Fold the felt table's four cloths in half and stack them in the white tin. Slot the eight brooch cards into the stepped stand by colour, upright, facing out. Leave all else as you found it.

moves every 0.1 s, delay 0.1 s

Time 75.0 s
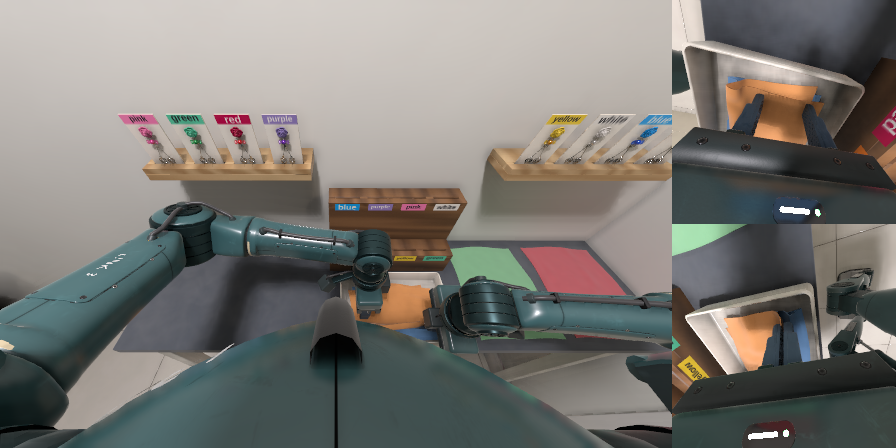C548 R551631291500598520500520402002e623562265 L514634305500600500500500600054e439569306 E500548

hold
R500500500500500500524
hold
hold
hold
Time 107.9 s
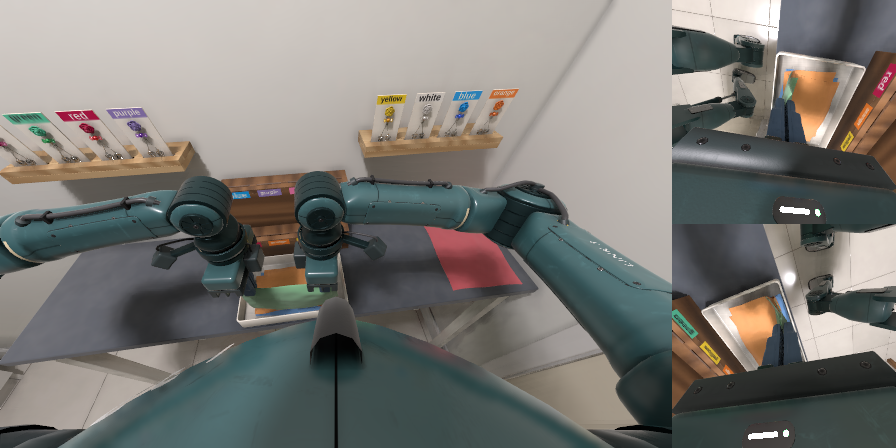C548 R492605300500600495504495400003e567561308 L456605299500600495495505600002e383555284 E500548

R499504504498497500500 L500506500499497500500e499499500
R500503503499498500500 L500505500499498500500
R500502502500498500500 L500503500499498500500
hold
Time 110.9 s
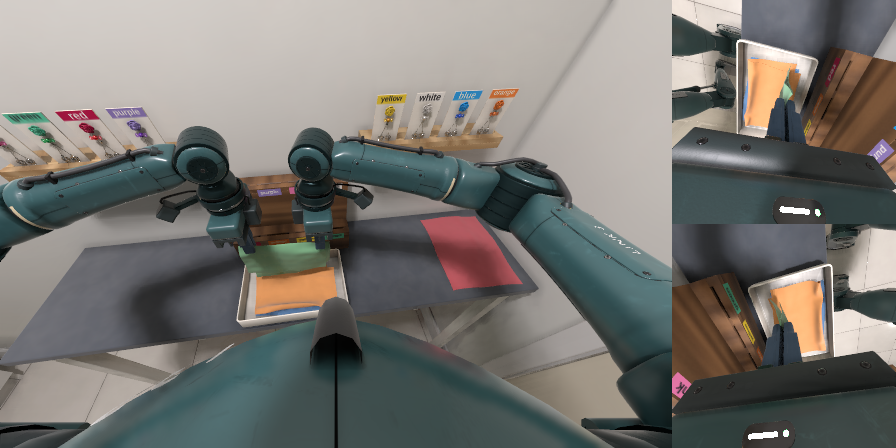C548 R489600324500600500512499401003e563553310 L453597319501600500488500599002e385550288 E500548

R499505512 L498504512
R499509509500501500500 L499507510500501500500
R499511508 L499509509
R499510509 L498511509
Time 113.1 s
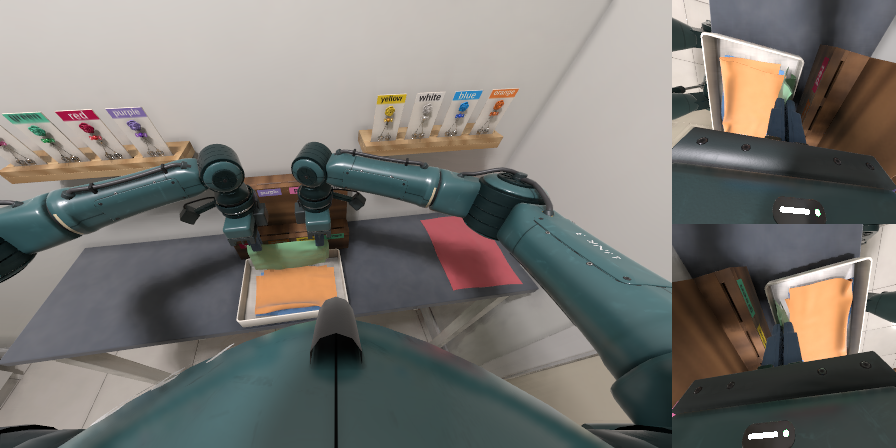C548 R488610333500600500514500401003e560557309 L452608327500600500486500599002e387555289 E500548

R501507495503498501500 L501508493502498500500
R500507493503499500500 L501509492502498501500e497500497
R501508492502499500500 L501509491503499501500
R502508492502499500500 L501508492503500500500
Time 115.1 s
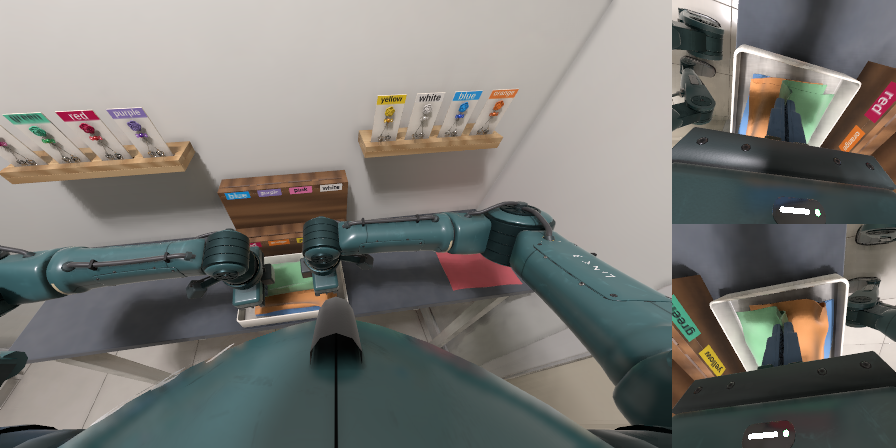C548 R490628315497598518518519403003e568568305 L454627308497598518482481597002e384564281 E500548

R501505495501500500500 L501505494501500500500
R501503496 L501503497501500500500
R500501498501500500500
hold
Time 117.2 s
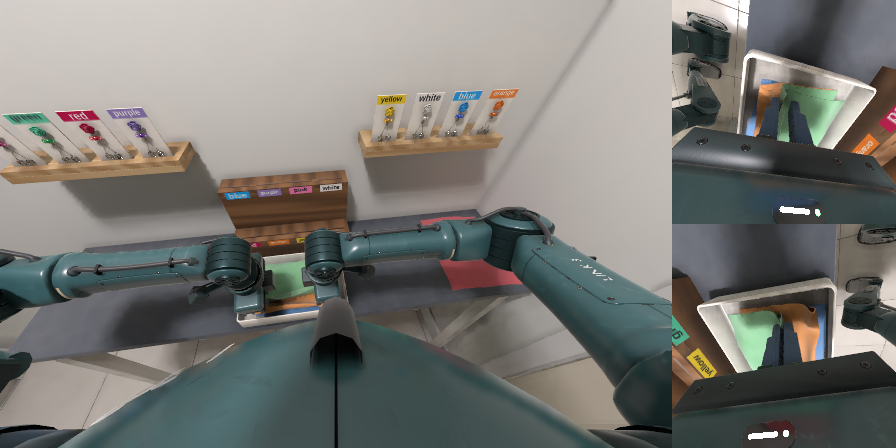C548 R491630312496598520518520404003e568570304 L455630306497599514482486597014e384565280 E500548

L500502501494500499500
L500502500494500498500
L500503499494500499500
L500503498494500499500
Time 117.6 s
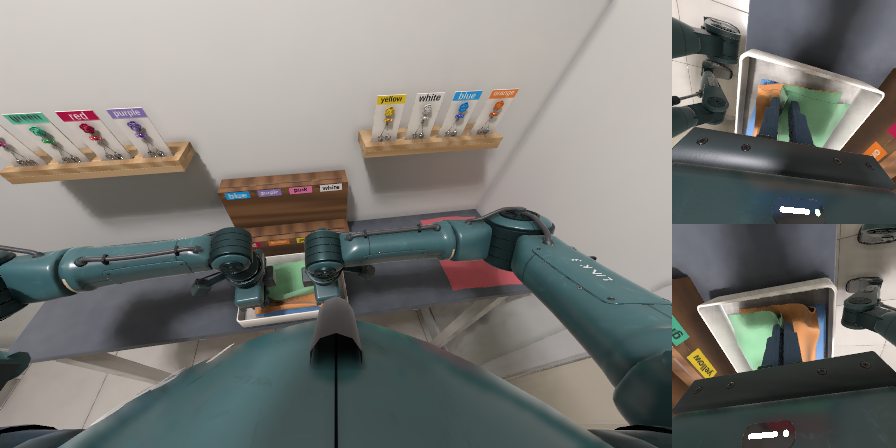C548 R491630312496598520518520404003e568570304 L455632306499600504483496598014e384565281 E500548

L501502498494500499500
L500502497
L500501496499500500500
L500501494
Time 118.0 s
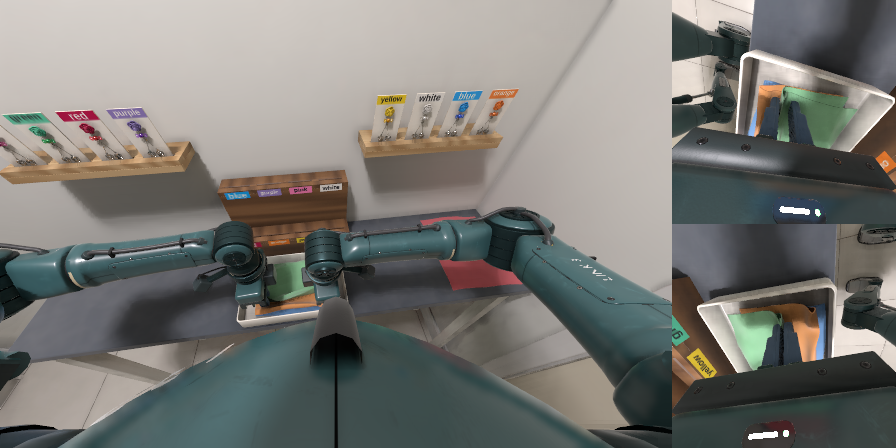C548 R491630312496598520518520404003e568570304 L455633306500600497482503598014e385565281 E500548

L500501494
L500501495
L500500496
L500500497
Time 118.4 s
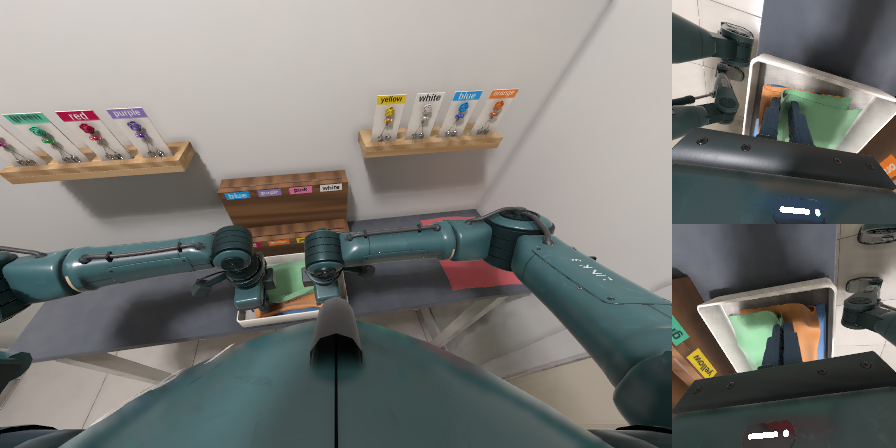C548 R491630312496598520518520404003e568570304 L455633303500600497482503598014e385566281 E500548

L500500498
hold
hold
R500500500500500500523 L501499499499501500512
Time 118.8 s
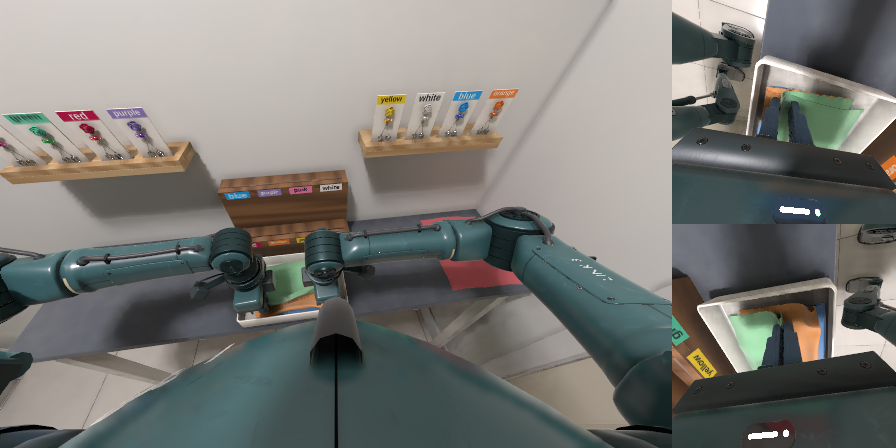C548 R491630312496598520518520404003e568570304 L455633302500600497482503598014e384566280 E500548

L501498499
L501497498
L500496497
L500497498
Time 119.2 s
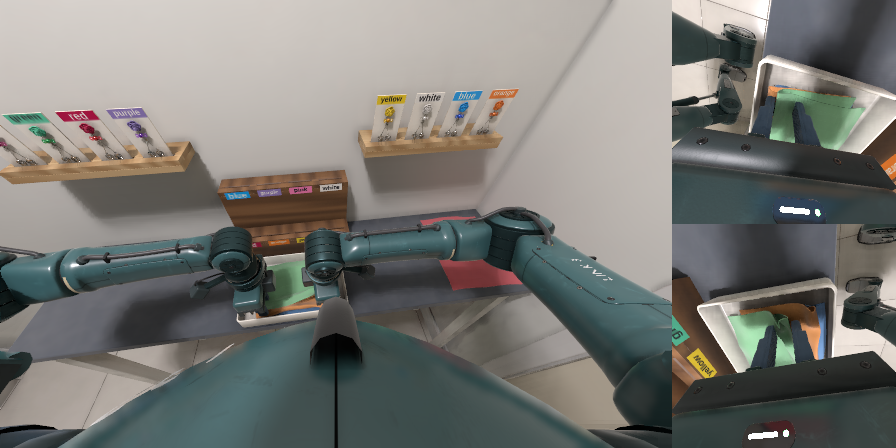C548 R491630312496598520518520404025e568570304 L455632301500600496483504598026e385566281 E500548

hold
hold
hold
R500498499 L500497500501500500500
R500495499500501500500 L500494500502500500500
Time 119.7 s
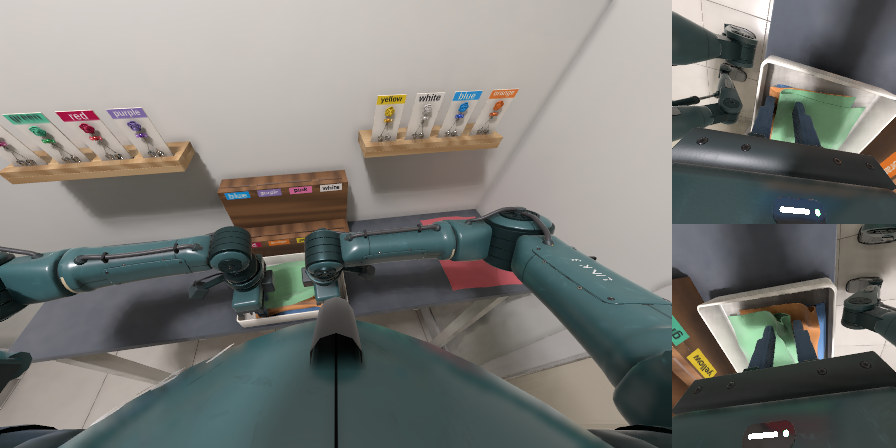C548 R491630312496598520518520404026e568570304 L455631301500600496483504598026e384565281 E500548

R500490498499502500500e499492504 L500490500502501500500
R500487498498502499504e499492504 L499486501502501500504e497491502
R501486499497501499500e499494503 L499484503502501500500
R500485501495501499509 L499483506502501500511
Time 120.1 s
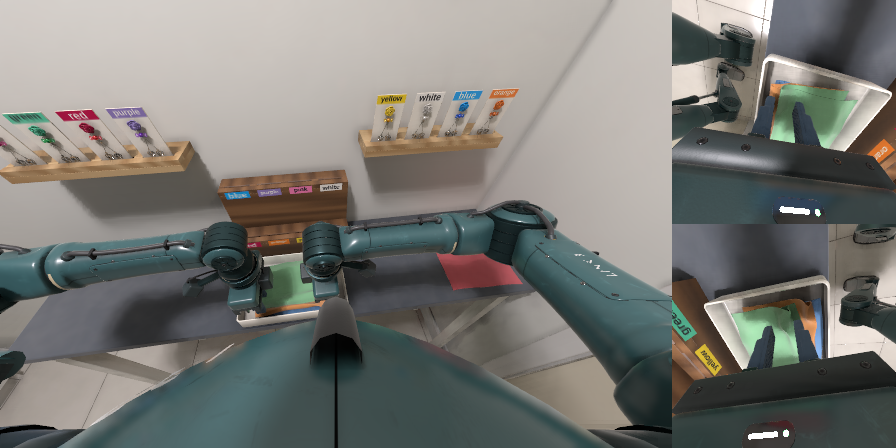C548 R491625312497598518516518403030e568567305 L455626302500600499484501599030e383563281 E500548

R500484504494501499500 L499483509
R500485506494501499506 L499484511500500500506
R500486506494501499500 L499485512
R500486506494500499505 L499485512500501500505
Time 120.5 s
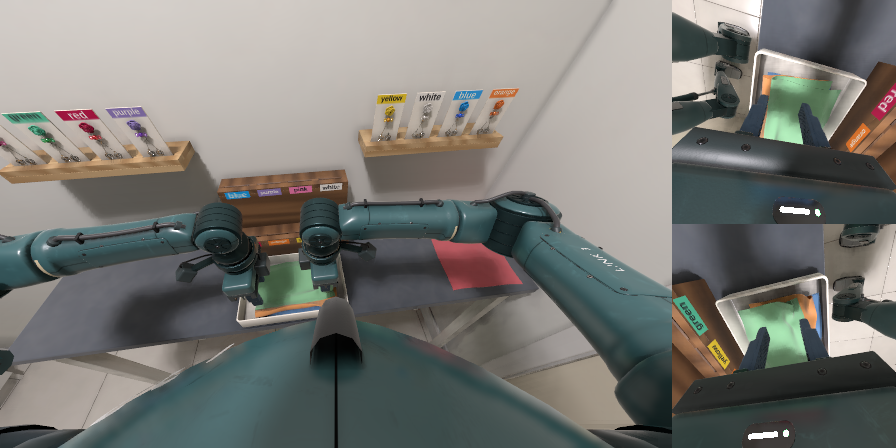C548 R491618313499600509514510402042e567564307 L455618306501600500485500599043e383559282 E500548

R500487506495500500500 L499486511
R500489506496501500500 L499488510
R500491504497501499500 L499491507
R500494503497500499500 L499494505
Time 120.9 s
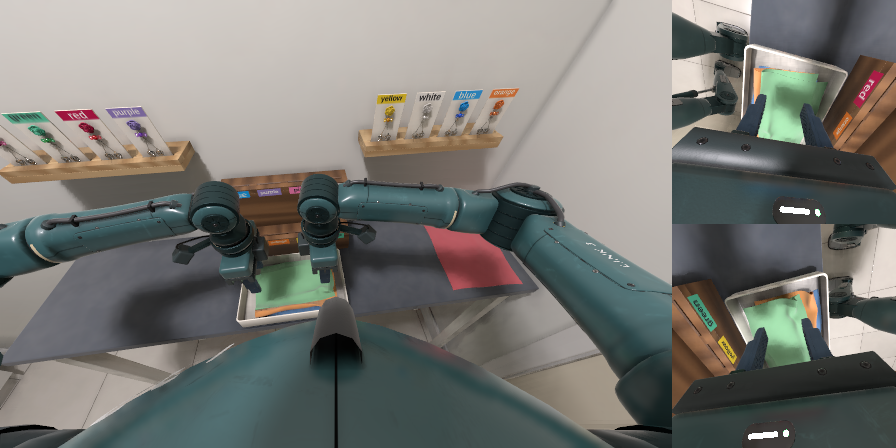C548 R491613316500600502514502401047e566562308 L454613310501600500486500599048e383557284 E500548

R500497501 L500497503
R500499500500500500503 L500499501500501500503
R500500500
hold
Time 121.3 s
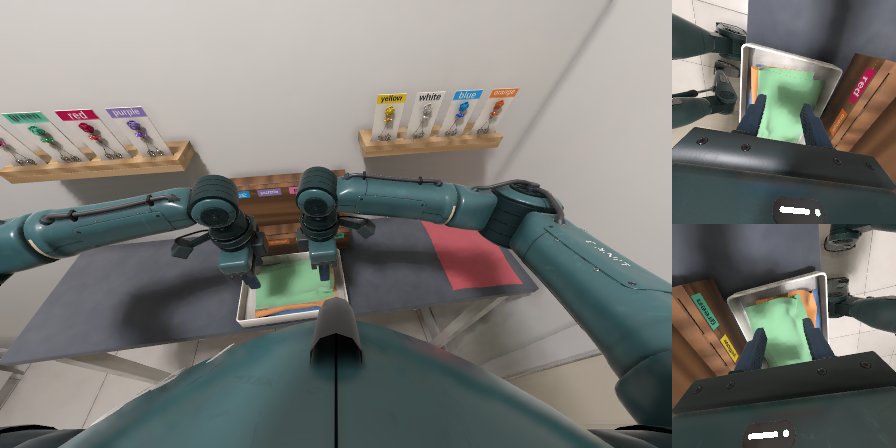C548 R491611316500600500514500401050e566561308 L454611311501600500487500599048e384556284 E500548

hold
hold
hold
hold
R505500502
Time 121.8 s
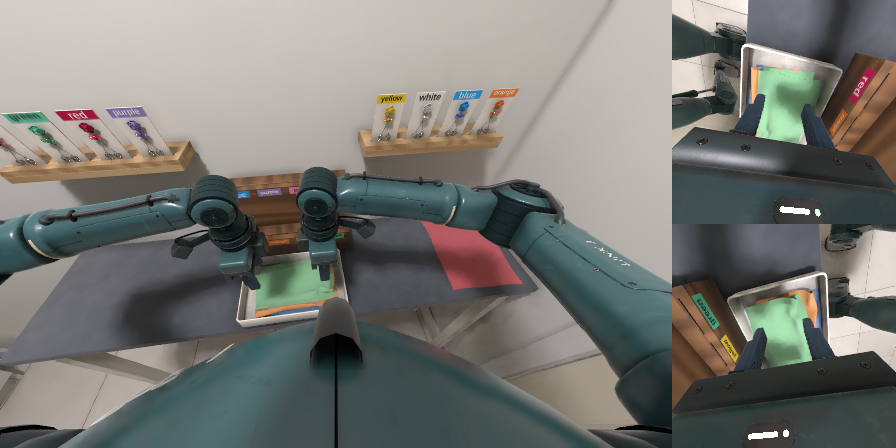C548 R491612316500600500514500401050e566561308 L454611311501600500487500599051e384556284 E500548

R512501504500500499506
R519501506500500498500
R524501508500500497506
R530501510500500497500
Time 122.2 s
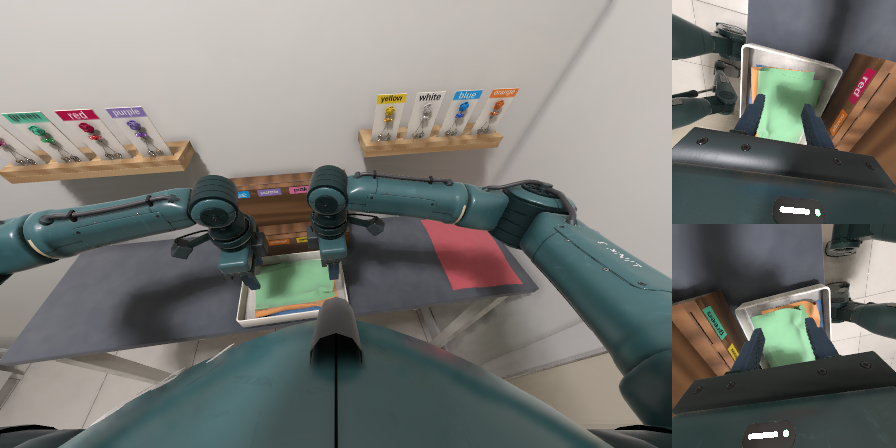C548 R497612318502600501514500401061e570560307 L454611311501600500487500599051e384556284 E500548

R534501512501500496506
R535501512501501496500
R536502512500501496506
R536502512500500496500e523492493
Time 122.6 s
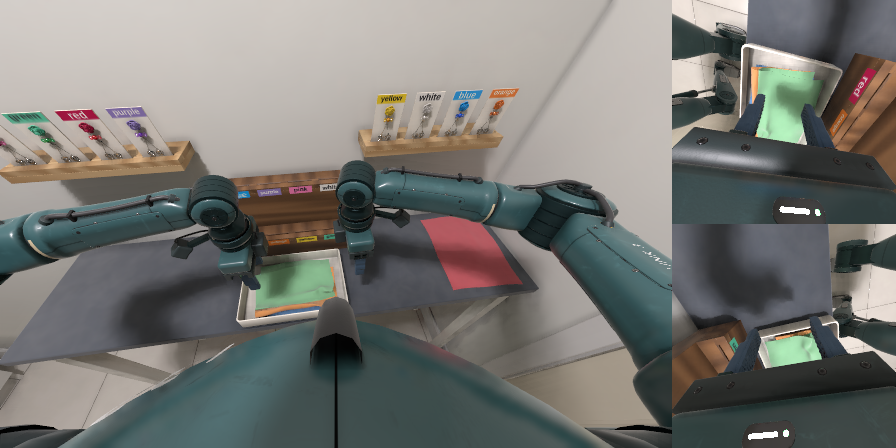C548 R512613323508600501513500401073e580559305 L454611311501600500487500599051e384556284 E500548

R535501512500500496506
R535501512501500496500
R535502512501500496506
R535501512500501496500
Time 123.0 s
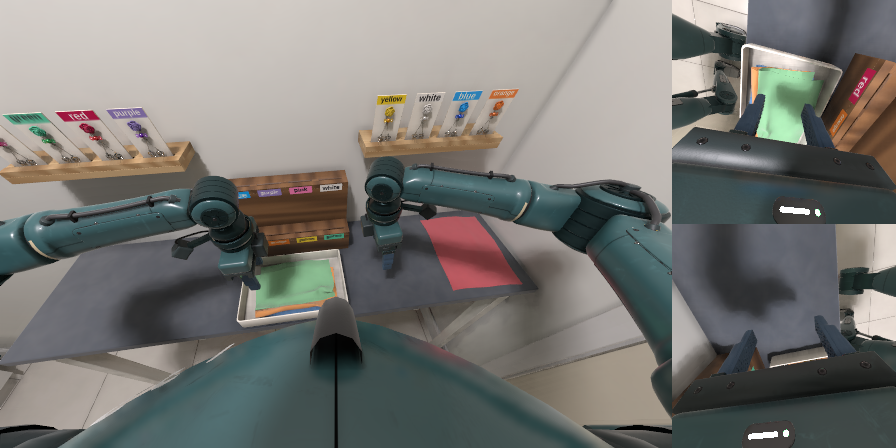C548 R528614329513599502513500401085e590556302 L454612311501600500487500599051e384556284 E500548

R535501512500501496506
R535501512501500496500
R536501512501500496506
R535502512500500496500
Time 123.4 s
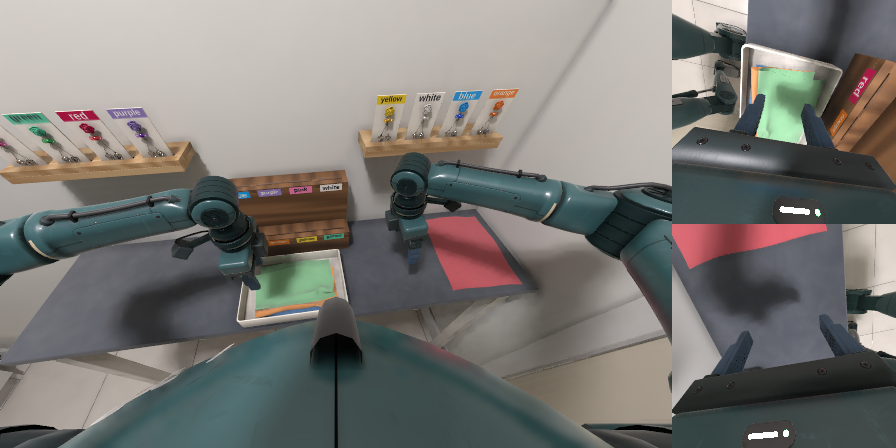C548 R543614334519598502512500401097e598554297 L454612311501600500487500599051e384556284 E500548

R535504512500500496504
R534507511501501495500
R534510511501501494503e509496494
R534513511501501494500
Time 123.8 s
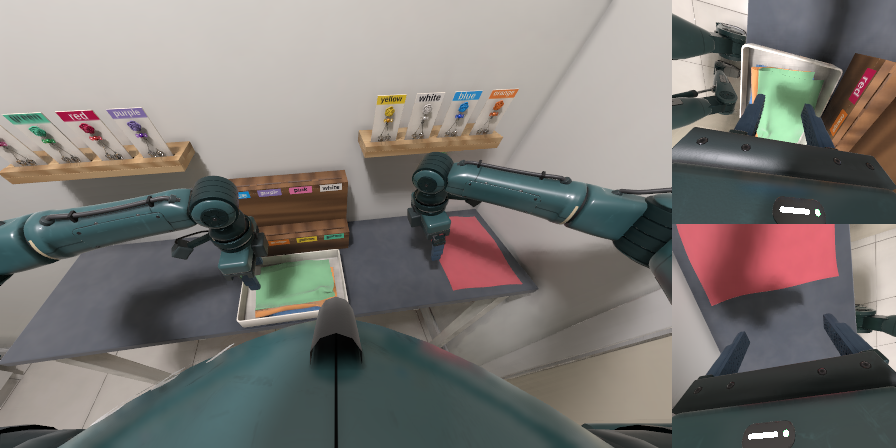C548 R559617339526597503512500401105e604553293 L454612311501600500487500599051e384556284 E500548

R533514510501501494504
R532516509501501494500
R530517509501501494500
R521521507500501496500
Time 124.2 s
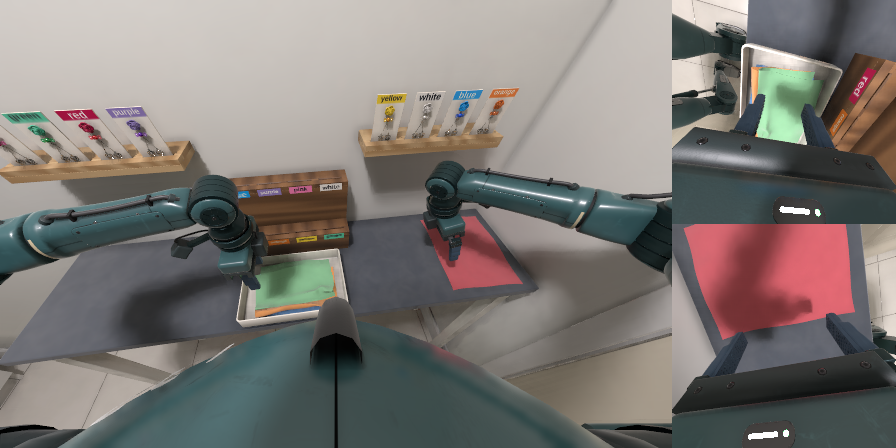C548 R573623344534594503510500401109e607553291 L454611311501600500487500599051e384556284 E500548

R510523503500501498500
R504520501
R501513500
R500507500
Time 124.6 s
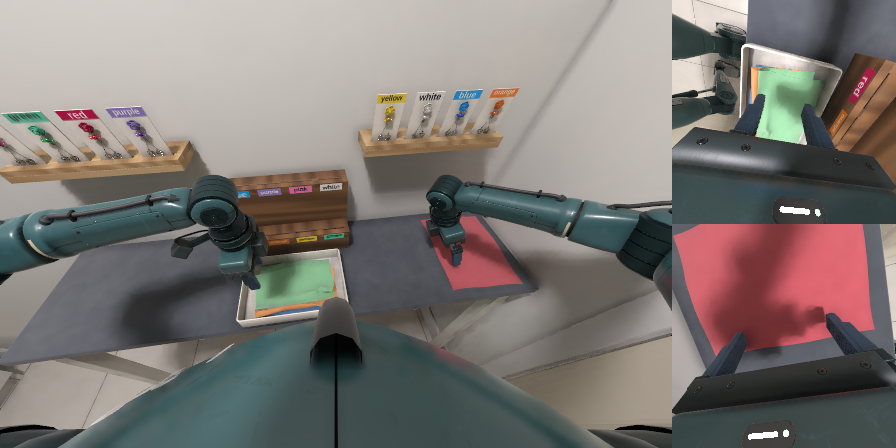C548 R578632345537593503509500400109e606557290 L454611311501600500487500599051e384556284 E500548

hold
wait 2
R500501500
R501502500
R501503500
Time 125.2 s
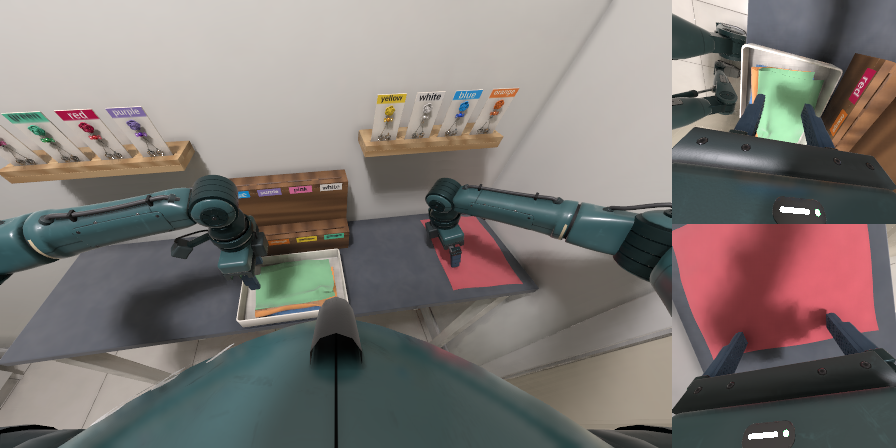C548 R578633345537593503509500400109e605557290 L454611311501600500487500599051e384556284 E500548

R501503500
R501503500
R501502500
R501502500
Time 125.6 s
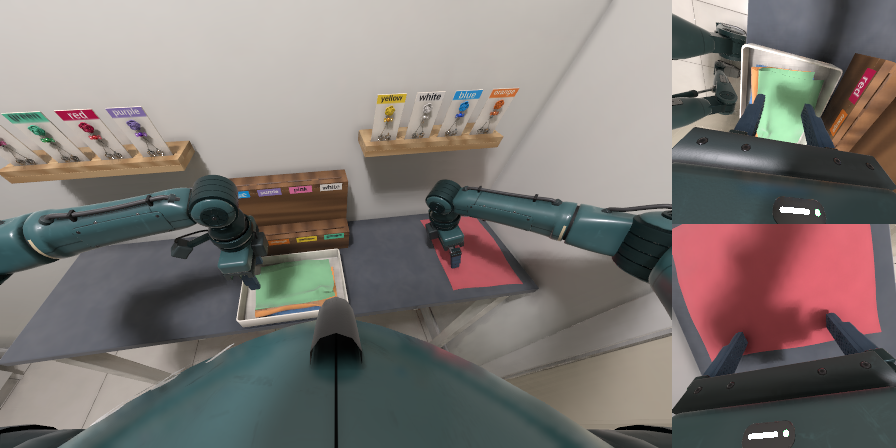C548 R578634345537593503509500400109e605558290 L454611311501600500487500599051e384556284 E500548

R501503500
R501503500
R501503500
R501504500
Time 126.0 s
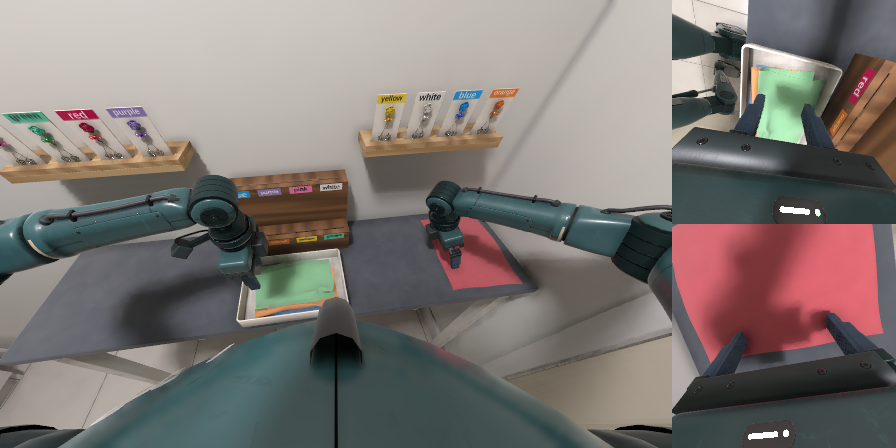C548 R579635345537593503509500400109e605558290 L454611311501600500487500599051e384556284 E500548

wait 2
R500503500
R497503499 L501500500
R492504498499499501500
R487504498
R484505497500499502500
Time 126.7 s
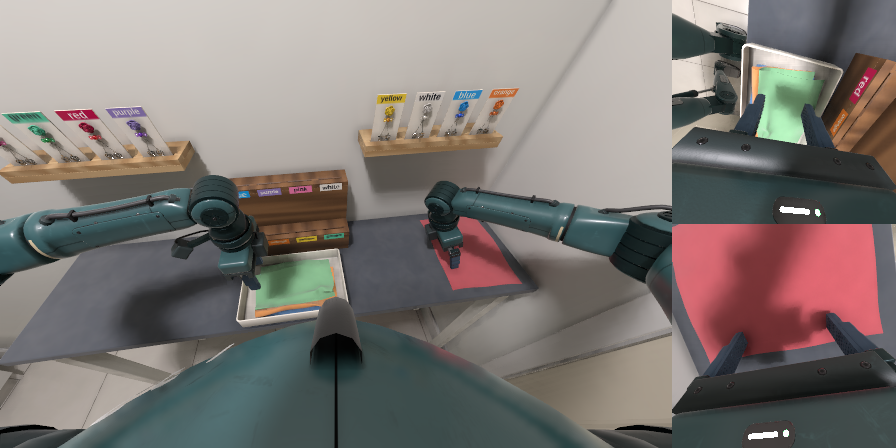C548 R578635345537593503509499400109e605559291 L454611311501600500487500599051e384556284 E500548

R481507496499499502500
R479508495499499503500
R477509495499499503500
R477509495499499504500
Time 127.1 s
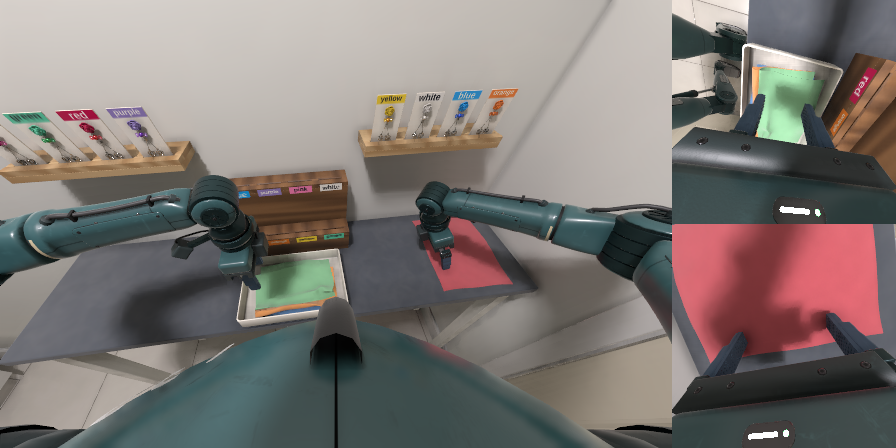C548 R571635345536593503510500401109e602560293 L454611311501600501487500599051e384556285 E500548

R477510494499499504500
R476510494499499505500
R475510494498500506500
R475510494498500506500
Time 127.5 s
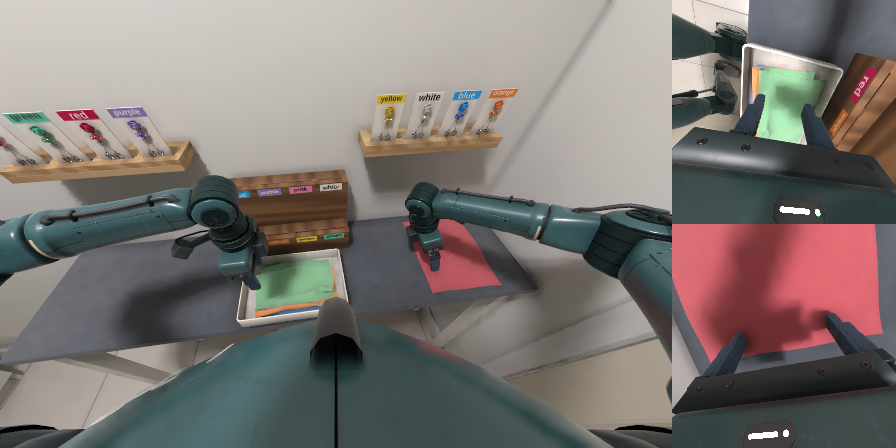C548 R563635344533594503511500401109e599561294 L454611311501600501487500599051e384556285 E500548

R475510494498499506500
R474510493498498507500
R474509493498498507500
R475509493498499506500
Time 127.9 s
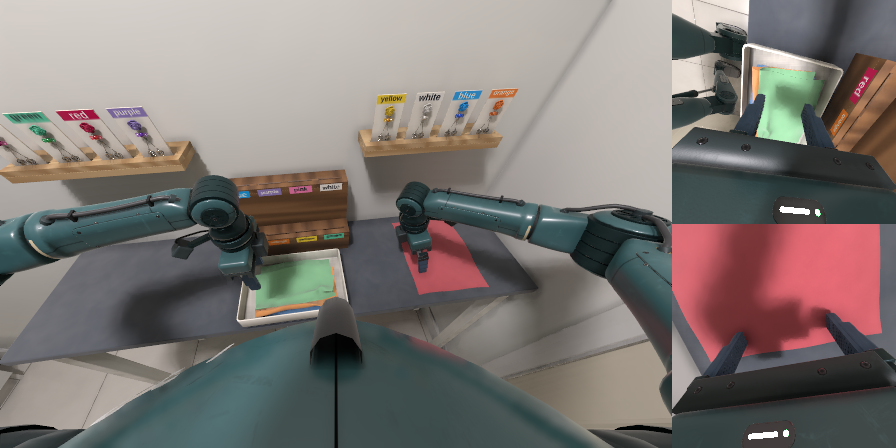C548 R554635342526596503511500401109e597563296 L454611311501600500487500599051e384556285 E500548

R476508494498499506500
R475508494498499506500
R476507494498499506500
R476507494498499505500
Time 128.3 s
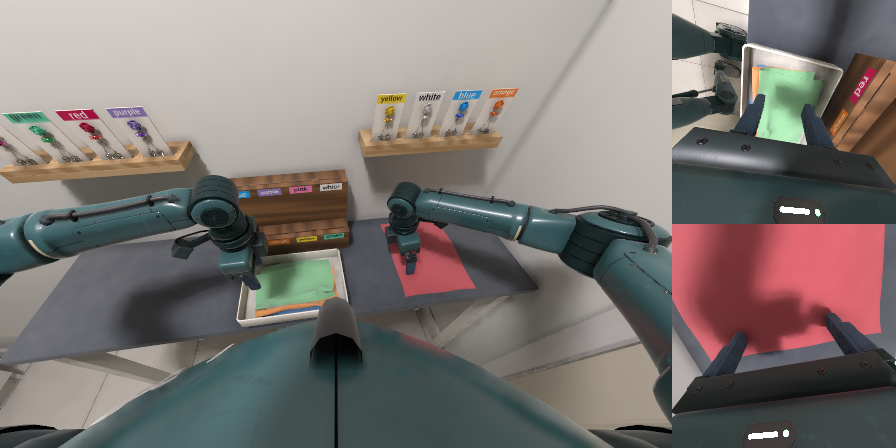C548 R545635341519598502512500401109e594564297 L454611311501600500487500599051e384556285 E500548

R477507494498499505500
R476506494498499506500
R476506494498499506500
R478505494498499505500
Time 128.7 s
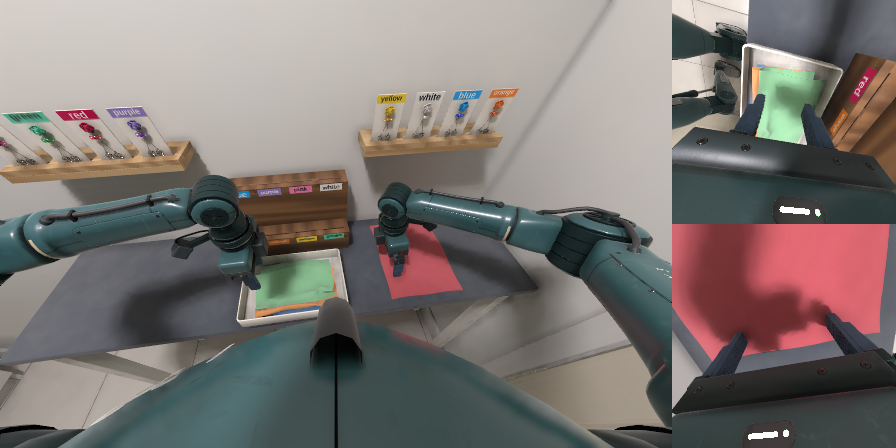C548 R536635339513599501513500401109e591566298 L454611311501600500487500599051e384556285 E500548

R481505494498499504500
R484504495498499503500
R487504496499499503500
R492504497
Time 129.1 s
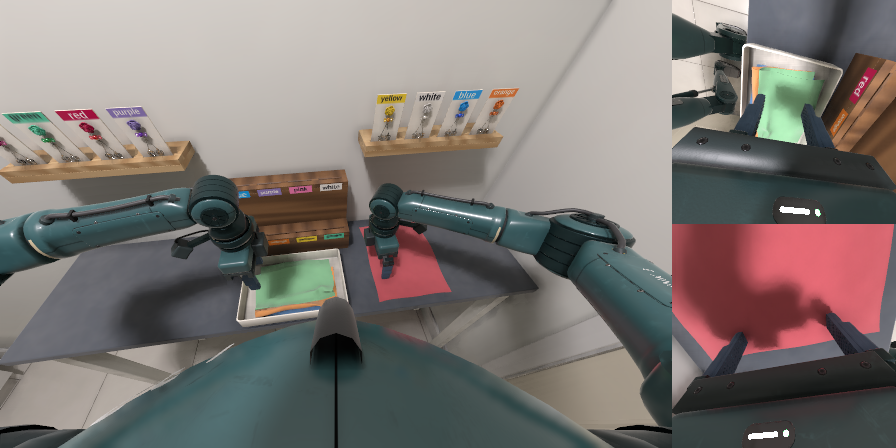C548 R528635338507600501513500401109e588567299 L454611311501600500487500599051e384556284 E500548

R496504498
hold
hold
R498501499499500501497 L504501503
R499498499499500502490 L510502507
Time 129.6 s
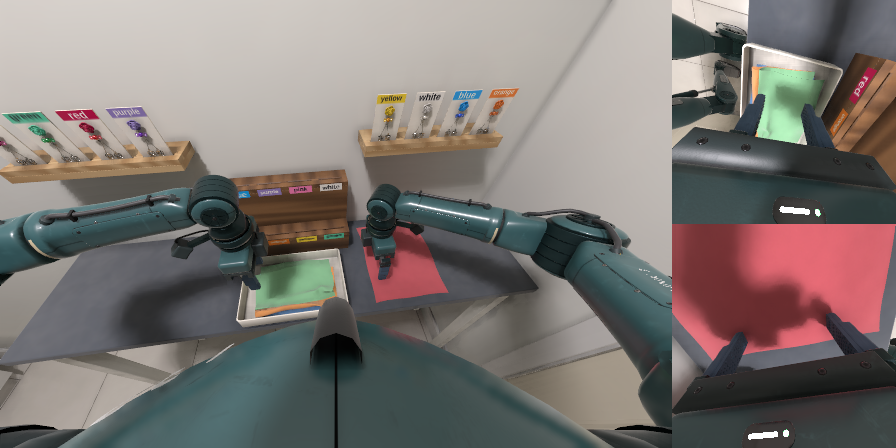C548 R527635337506600501514500401109e587568299 L454611311501600500487500599051e384556284 E500548

R501493500499499503500 L517502511500499501500
R503488500499500504496 L523502514
R506488501499500503500 L528503515
R511490502500500502493 L532503515
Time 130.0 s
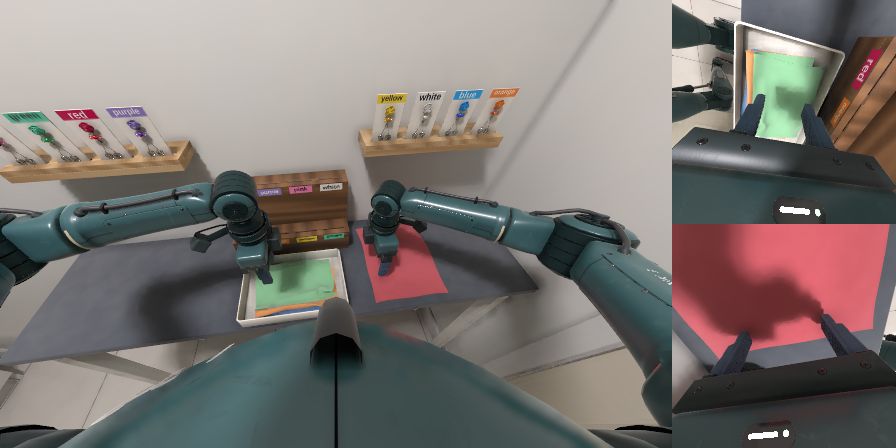C548 R527633337502600499514499401095e590567298 L461612316500600500486500599051e391558291 E500548

R516493503 L535503515500500500500
R520496503500500501494 L536502513e533501520
R522497503 L536502512
R523497503500500500493 L536502512
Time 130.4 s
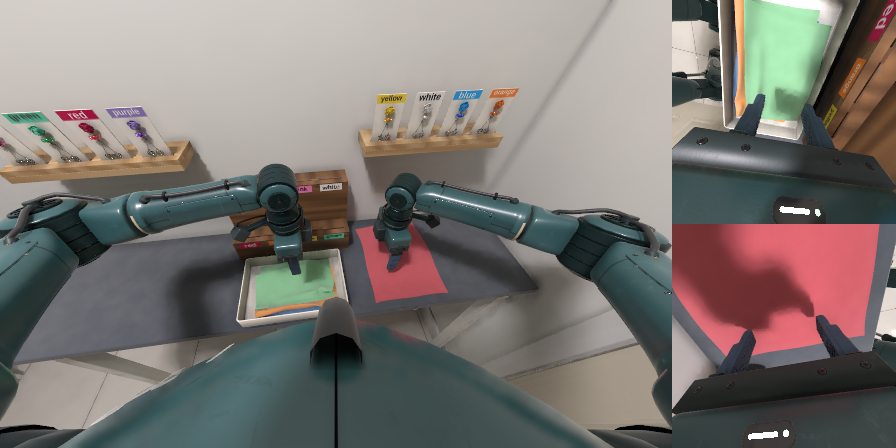C548 R533629338499600499514499401082e595565295 L476614322499600500486500599051e405560300 E500548

R523498503 L535503512
R522497503500500500493 L535502512
R522497503 L536502512
R522498503500500500494 L536503512
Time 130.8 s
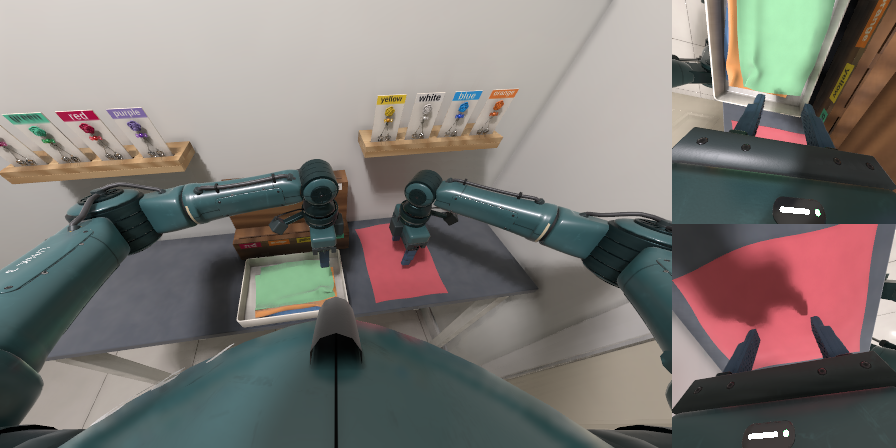C548 R543628339499600499514499401068e601563292 L492615327499600500486500599051e421561306 E500548

R522498503 L536504512
R522498503500500499494 L535505512
R519498504 L534509511
R516499504500499500495 L533514511
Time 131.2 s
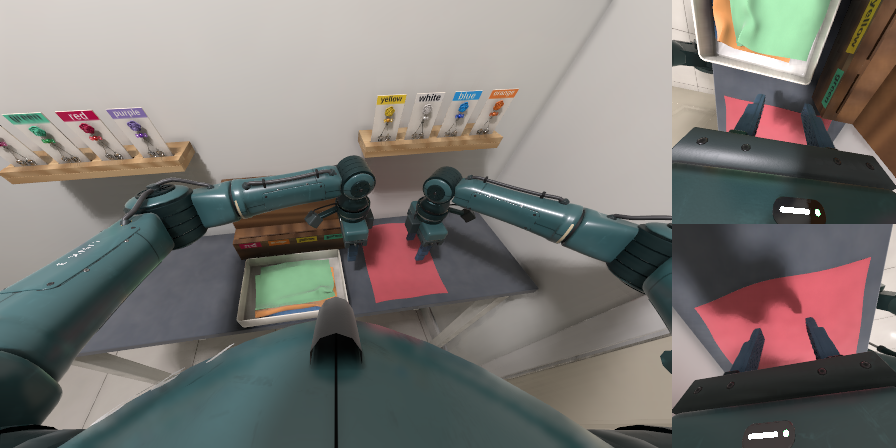C548 R553627341499600499514499401056e606561288 L508617332499600500486500599051e437562309 E500548

R513500503 L530519510
R511503503 L527523508500499499500
R507511502 L519525505
R504517501 L511526503
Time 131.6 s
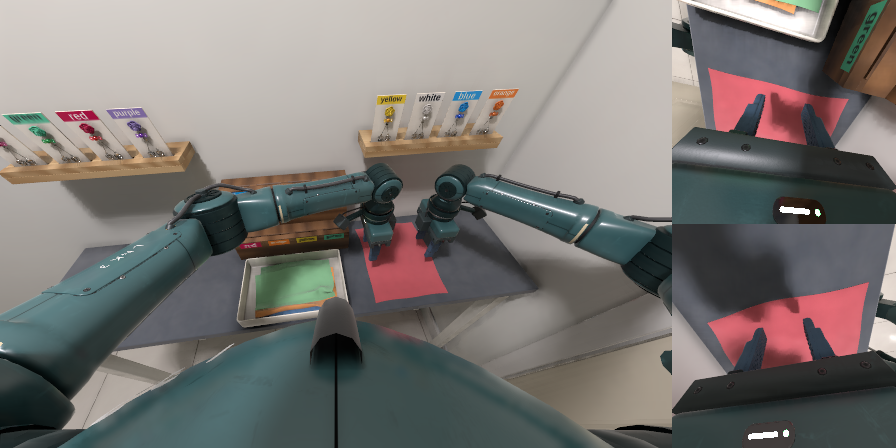C548 R559627342499600499515499401051e608561286 L521625337499600500485500599051e453564307 E500548

R502517500 L504522502
R501514500e498502502 L501515501
R500508500 L500507500e501500500
hold
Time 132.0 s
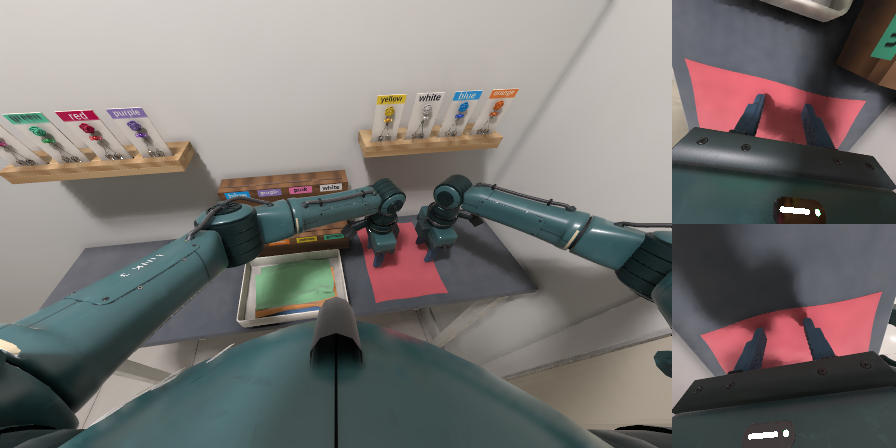C548 R561634342500600499515499401051e608563286 L524634338500600500485500599051e458567305 E500548

R500500500 L500500500
hold
hold
R500501499 L500501498
